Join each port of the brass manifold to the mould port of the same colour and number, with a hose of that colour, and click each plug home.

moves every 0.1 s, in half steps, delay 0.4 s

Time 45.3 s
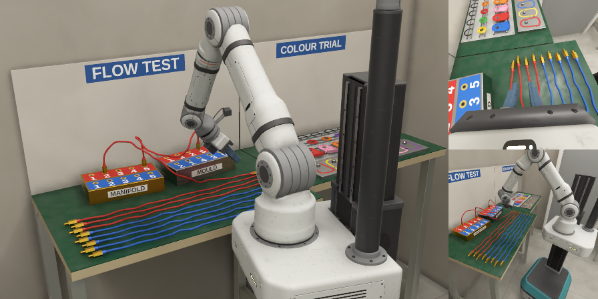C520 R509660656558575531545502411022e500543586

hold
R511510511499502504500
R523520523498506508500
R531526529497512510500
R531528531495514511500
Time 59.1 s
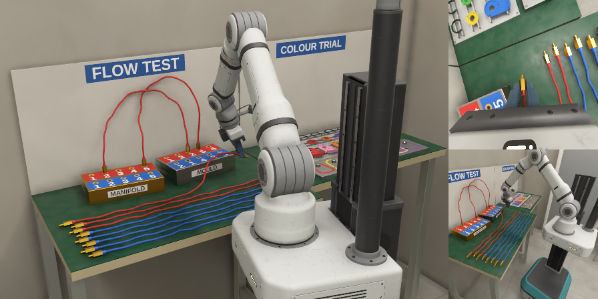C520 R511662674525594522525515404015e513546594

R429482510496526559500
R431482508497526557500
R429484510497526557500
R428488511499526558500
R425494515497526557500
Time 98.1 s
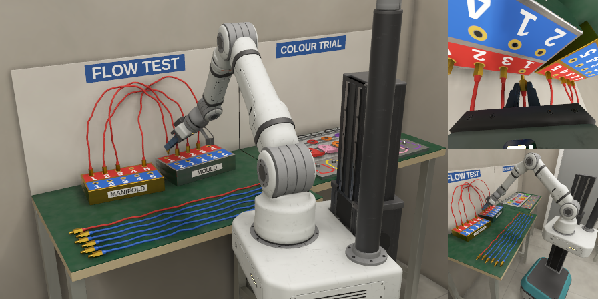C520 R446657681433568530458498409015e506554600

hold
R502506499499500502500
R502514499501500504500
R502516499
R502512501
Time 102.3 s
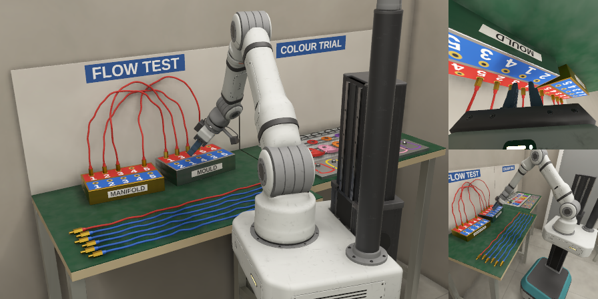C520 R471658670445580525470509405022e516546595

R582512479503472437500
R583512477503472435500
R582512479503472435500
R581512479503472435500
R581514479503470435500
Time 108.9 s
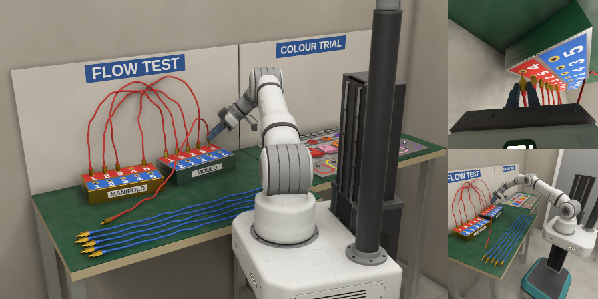C520 R483658708426567500500500400015e529588621

R502510499
R501512498
R500512500
R500518500499500498500
R500524500499500496500
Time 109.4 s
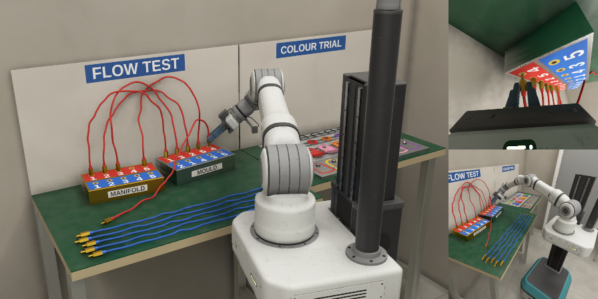C520 R483660708424565499500499400015e529589621

R500530500500500494500
R500532500
R500538500498500493500
R500542500
R500544500
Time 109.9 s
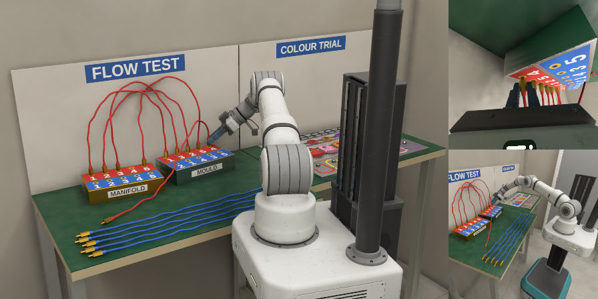C520 R483662708424565500500499400015e529591622

R498544499
R498544499
R501534498
R501518498497500495500
R502500499499500498500
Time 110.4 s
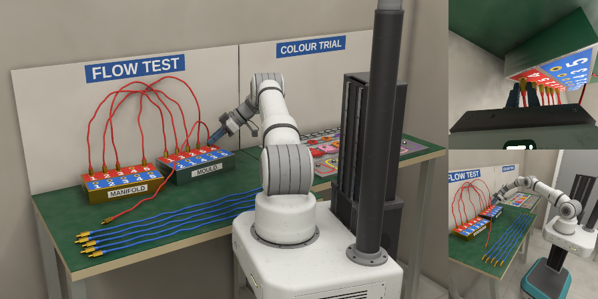C520 R483663708424564500501500400015e529593622

R502496499
R502494499498500499500
hold
hold
R502496499500500500510
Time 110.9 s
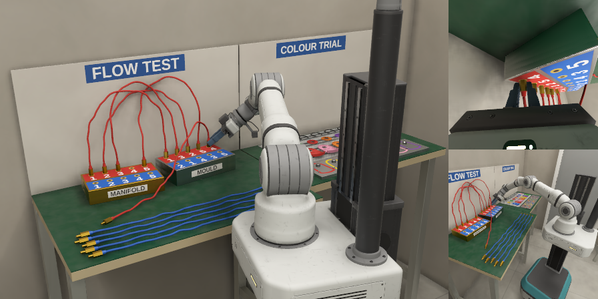C520 R483664708424565499500500400015e529592622

R502496499500500500507
hold
hold
hold
R500500500
R506498500
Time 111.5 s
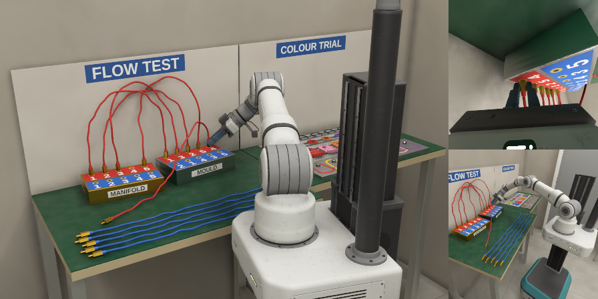C520 R483663708424565499500499400015e529591622

R529494500
R556486501
R584478496498502499500
R595472485497504497500
R584470452489510495500
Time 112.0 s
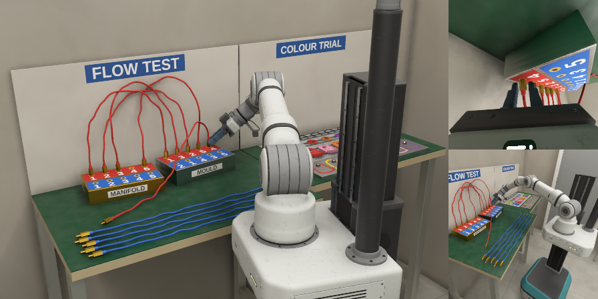C520 R484663708424565499500499400022e530591622

R558470416482518491500
R532470393473526486500
R514472381465532482500
R506474379460536479500
R503474376458538478500
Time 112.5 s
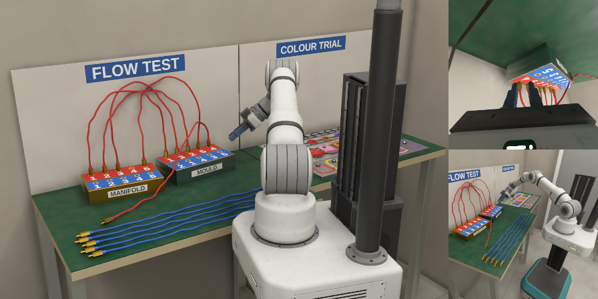C520 R505657701426567500495494400022e540582619

R496474377458538480500
R488476378460538481500
R475478379460538479500
R464480382458538478500
R448482388458538480500
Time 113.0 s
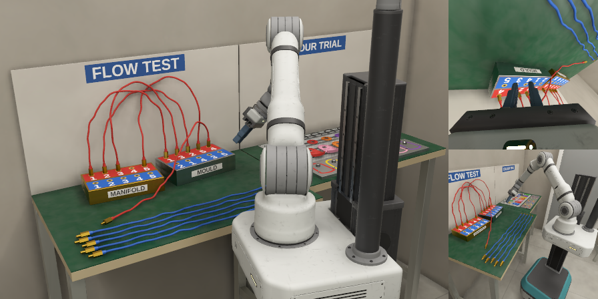C520 R508650670437578498462467414022e539550601

R433486395458538480500
R421490404458538480500
R410492411458538480500
R401496423458540480500
R395498430460540481500
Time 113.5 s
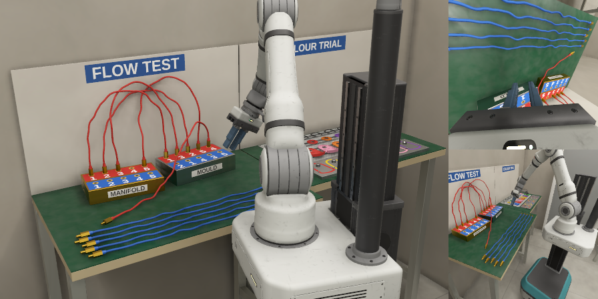C520 R499645640449585489430451448022e531532581

R391504437460538481500
R389510443460538481500
R388518448458540480500
R387524450458540480500
R389534453460540481500
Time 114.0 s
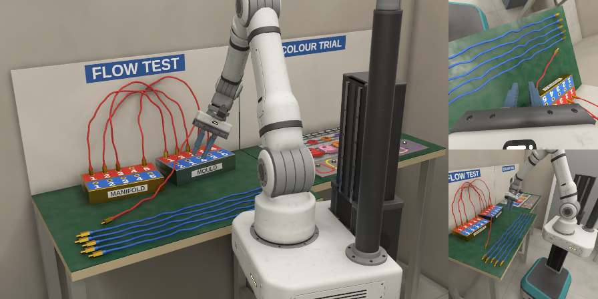C520 R475643619458587473411456495022e519528572

R389542457459540483500
R391550460463538484500
R394556465469532485500
R403560469476524489500
R414560474485516494500
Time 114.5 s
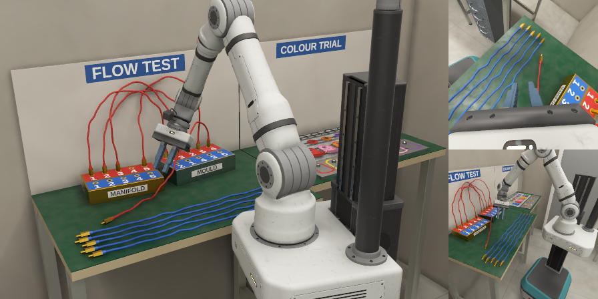C520 R446650606462581456411479540022e503534576

R432550481492508498500
R452538487
R474520495
hold
R498500501
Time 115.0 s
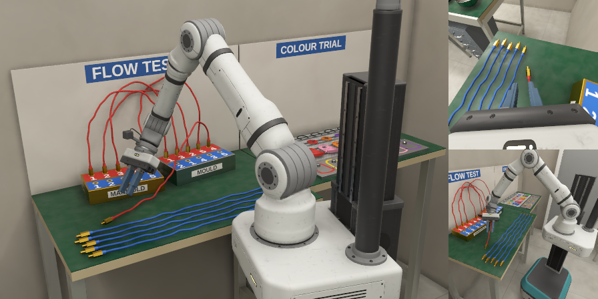C520 R421664598460575447421500561022e484548582

R500500500
R499502498
R491510489
R482520476
R475528468
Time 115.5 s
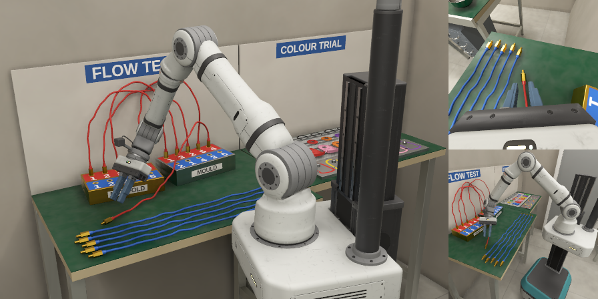C520 R416668597459574447421500562022e479553583

R475530468
R483534479
R491536489
R497532495501500502500
R501526498
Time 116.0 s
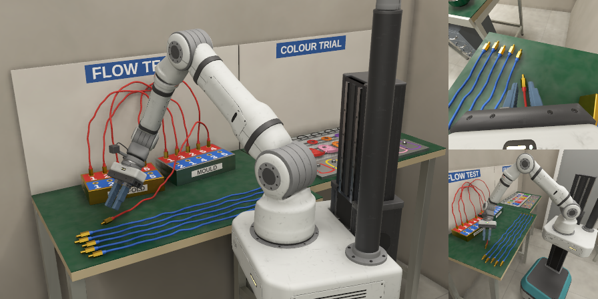C520 R412672592459574447421500562022e476555582

R502514501500500500500
hold
hold
R500500500500500500479
hold
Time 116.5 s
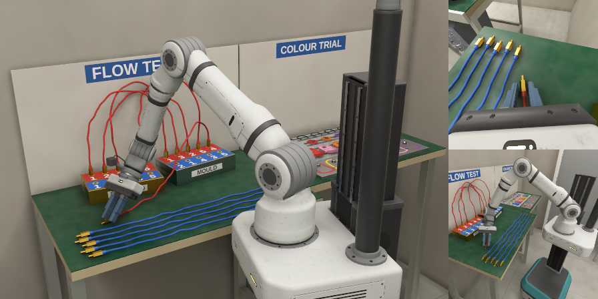C520 R411680589458574448421499562022e472560583

hold
hold
hold
hold
R499496502
R496478507502500501500
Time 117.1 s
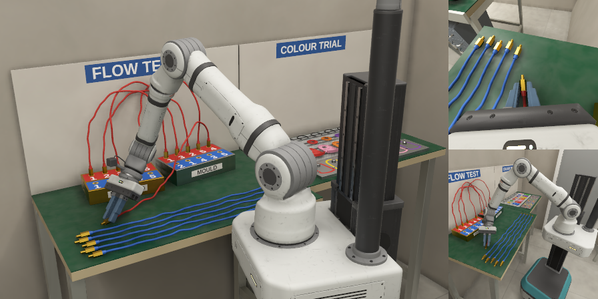C520 R411680589459574447421500562015e472561583

R493456517505498497500
R487434532518492488500
R479422546531486479500
R470432564540480469500
R468450580542476462500
R469466591544472460500
R477470593544470462500
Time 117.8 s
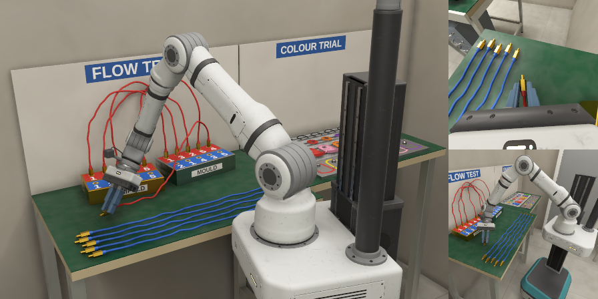C520 R409672593462578450420499560015e474556580

R491476593544466462500
R505480597543464464500
R516486594541460465500
R529490591540458467500
R540496588543456472500
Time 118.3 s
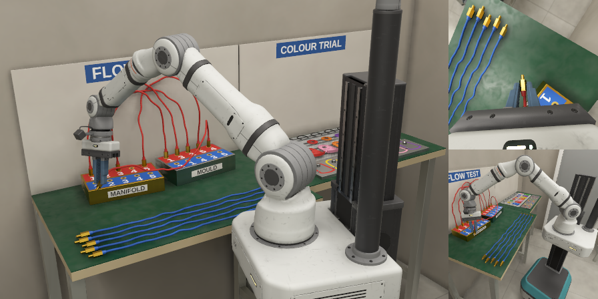C520 R402659613499598479409508541015e467558575

R545500585547460480500
R545504579552474498500
R538510575556488515500
R530514572557494526500
R522520570554498529500
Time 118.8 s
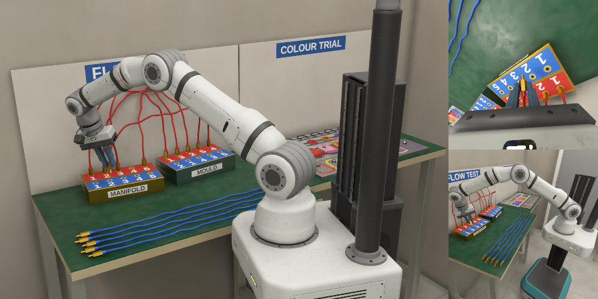C520 R407655638528594521404525515015e461566575

R516524562537498523500
R512524549521498514500
R507516529
hold
hold
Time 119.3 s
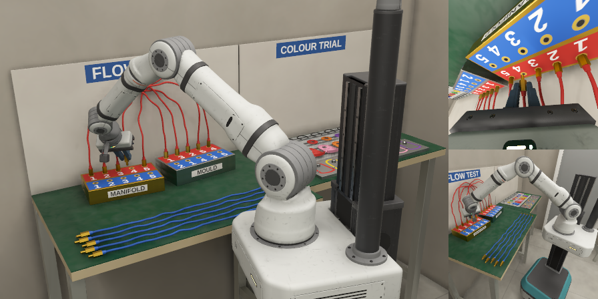C520 R415656658514573567401508513015e466558574

R502500499
hold
hold
R500508500504500501500
R501514498508500502500
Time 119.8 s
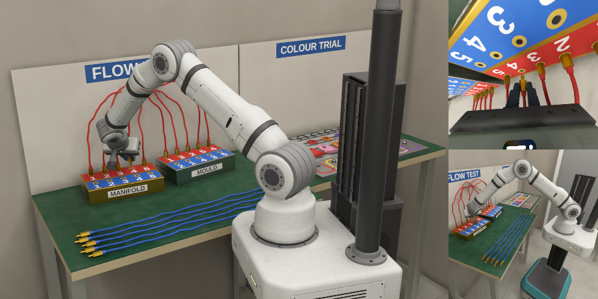C520 R417660665509567573401500512015e466561577

R502516499
R502512501
R502512501
R500514500
R500518500498500499500
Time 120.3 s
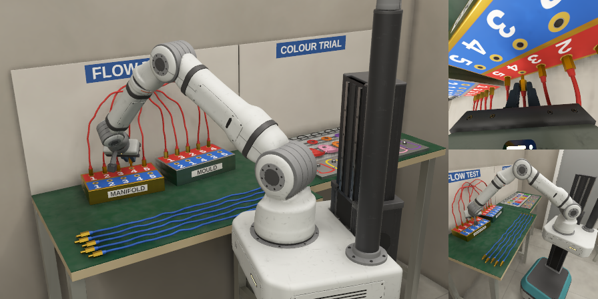C520 R417661665509566575401499512015e466562577

R501524502496500501500
R501530502494500500500
R501532502
R502536501
R502542501494500500500
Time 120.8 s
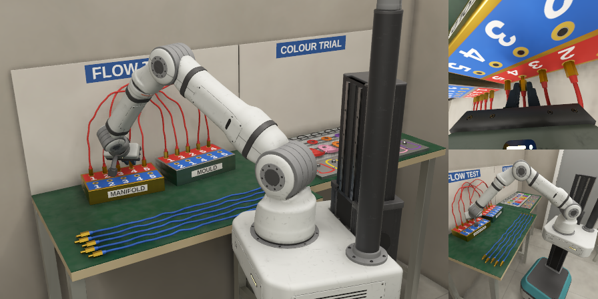C520 R417663665509564576401499512015e465563577

R501544502492500500500
R501544504
R501544504
R501534502
R502516501496500499500
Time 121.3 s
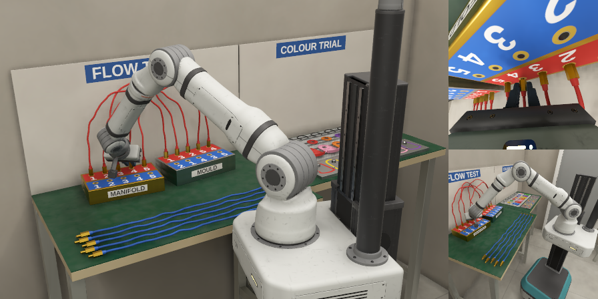C520 R417665665508564576401498512015e464565578

R502498501498500499500
R502494501
hold
hold
R502494499500500500510
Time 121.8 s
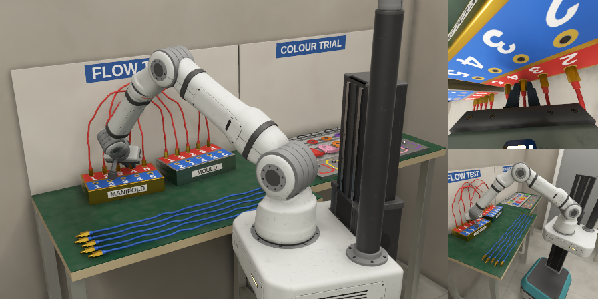C520 R417666665509564576401499512015e464565578

R501494498500500500507
hold
hold
hold
R501500498
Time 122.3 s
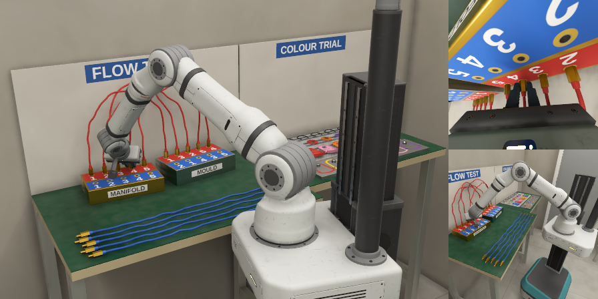C520 R417666665508565575401499512015e464564578

R498496483
R495490457
R493484428498502501500
R490478402490506506500
R487480395477512515500
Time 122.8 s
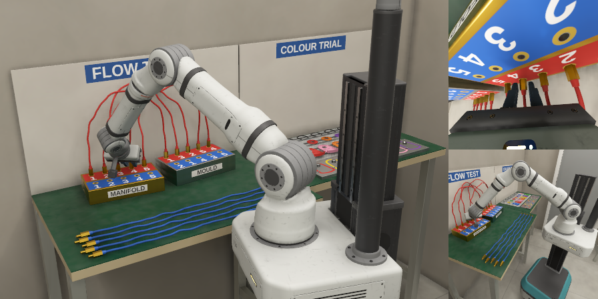C520 R417665664509565575401499512022e464564578

R489488397460520524500
R489496406450526532500
R487502409445528535500
R487506411444528537500
R488508414444528537500
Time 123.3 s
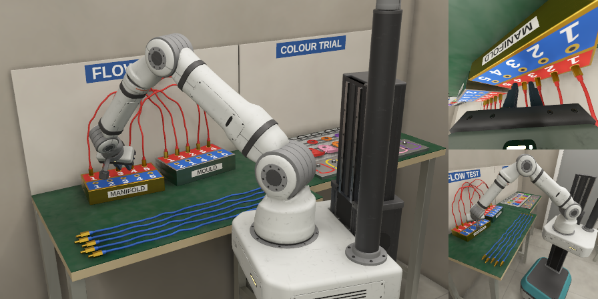C520 R415661645508571570402495517022e465555568

R490508414445528535500
R488508414445528535500
R490510414444528537500
R492510417444528537500
R492508417444530537500
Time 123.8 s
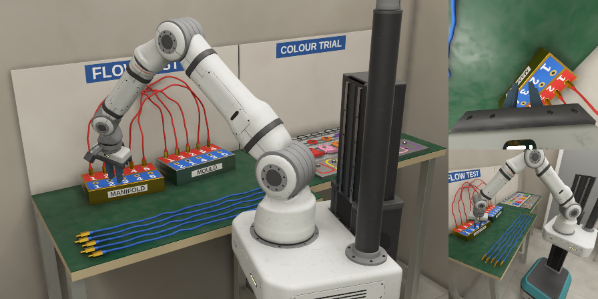C520 R412662621494595530413481545022e472545564

R492508417445530535500
R492510417449526534500
R490512414454524531500
R491512419466518524500
R494510432482508512500
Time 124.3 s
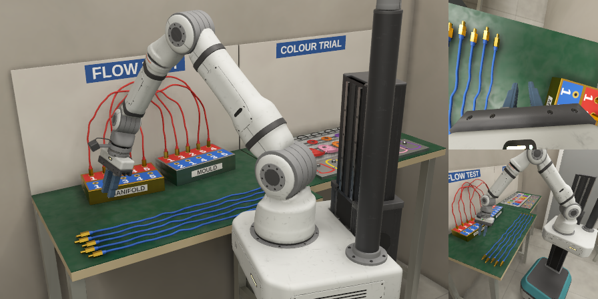C520 R409664598466593488434486574022e478542566

R498506456495502505500
R499504481
R501502496
R500500500
hold
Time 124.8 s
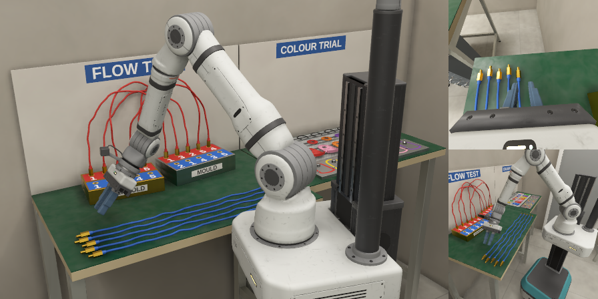C520 R407667577442575467450500587022e477543567

R493504496
R478514488498500499500
R468524481
R463530477
R468532481500502500500
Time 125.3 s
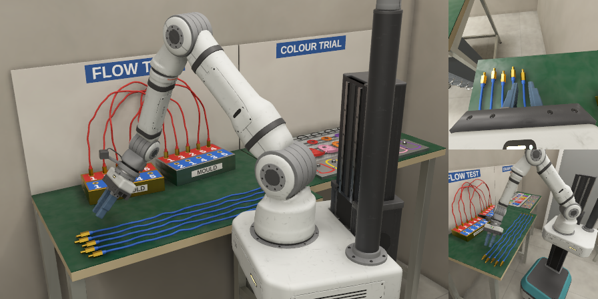C520 R407668575442574467450499587022e476543567

R480536488
R493534496
R498530499
R500520500
hold
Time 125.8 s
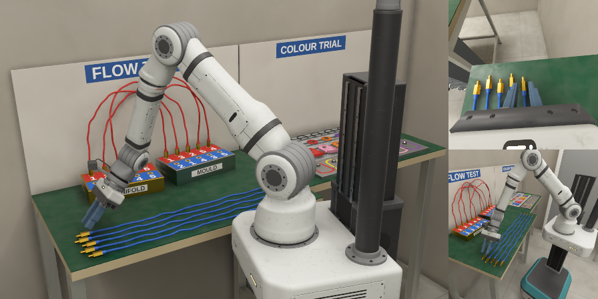C520 R399675570442574467451501587022e469549566

hold
hold
R500500500500500500479
hold
hold
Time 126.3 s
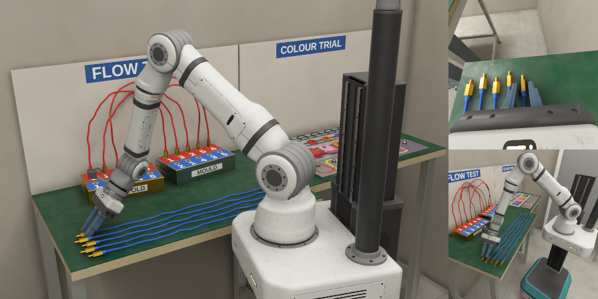C520 R398680570442574467451500587022e466553567

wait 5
R500496500
R496480505
R491458512501500496500
R480438521509496488500
R469428531518494478500
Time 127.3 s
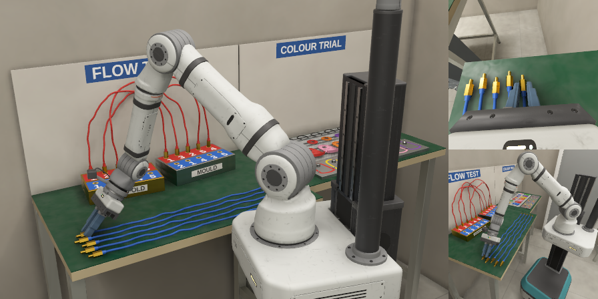C520 R398680570442574467451500587015e466553567

R462440539525494470500
R459458545528494466500
R460470549530492465500
R462474556531492463500
R469476566534492460500
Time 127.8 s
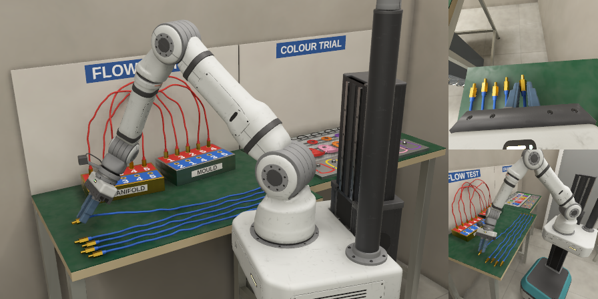C520 R395669574449581470449499586015e470546563

R481480576537490454500
R494480581540490453500
R510482584542490453500
R526486580540490453500
R538492575540490453500
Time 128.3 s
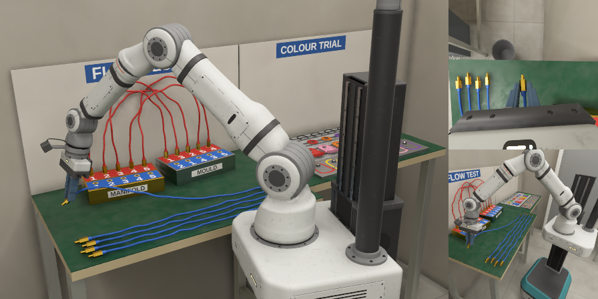C520 R385660588480598492442495581015e464550558

R545496570540490453500
R552498566538490452500
R559500564536490452500
R568502569532492459500
R577502575525494470500
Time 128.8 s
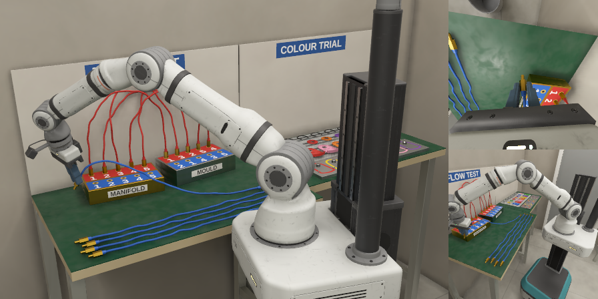C520 R388655609521594527433494574015e453563558

R584506581513496483500
R583510585
R578516579
R568520570
R549520555
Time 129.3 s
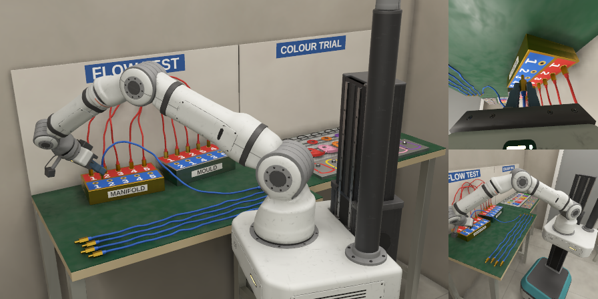C520 R403655627548569554426498568015e450571561

R535518539
R518510519
hold
hold
hold
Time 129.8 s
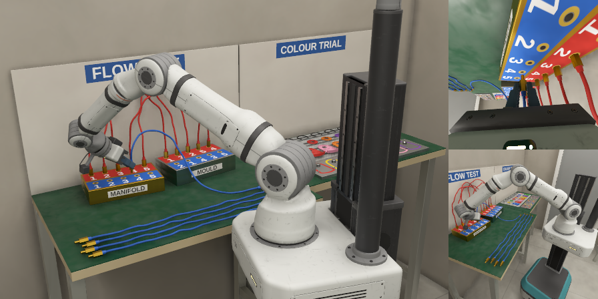C520 R422659646549567555426499567015e457568572

hold
hold
hold
R501506498
R503512497
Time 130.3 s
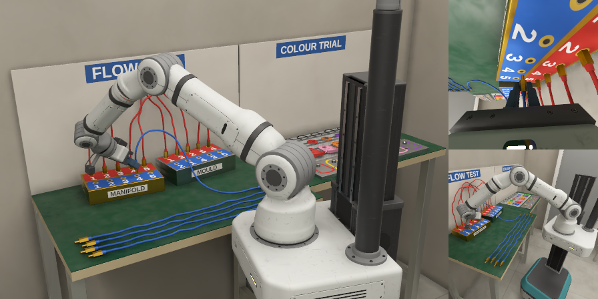C520 R424660649549567556426499567015e458569573

R501512496
R500510500
R500510500
R502514501
R502518501
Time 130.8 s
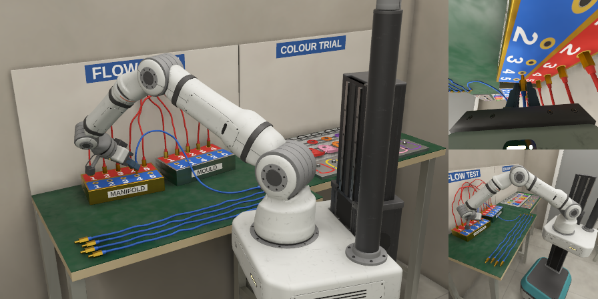C520 R424662648549567556426499567015e458569573

R502524501498500501500
R502528501495500503500
R502532501
R502536501
R500540500
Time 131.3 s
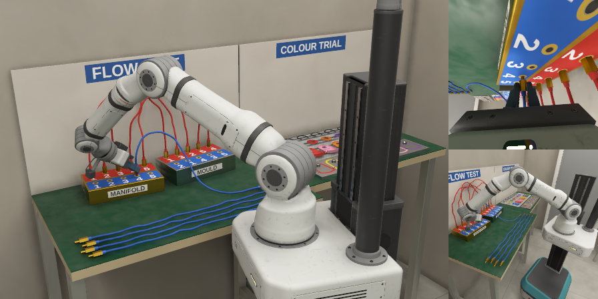C520 R424664648550566556426499567015e457571574

R502542501
R503540503493500504500
hold
R502534501
R502516501496500501500
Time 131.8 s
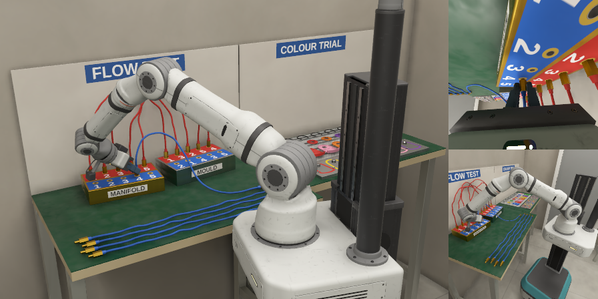C520 R424665648550566557426498567015e456572574

R502500501498500499500
R502496501498500499500
R502494499
hold
hold
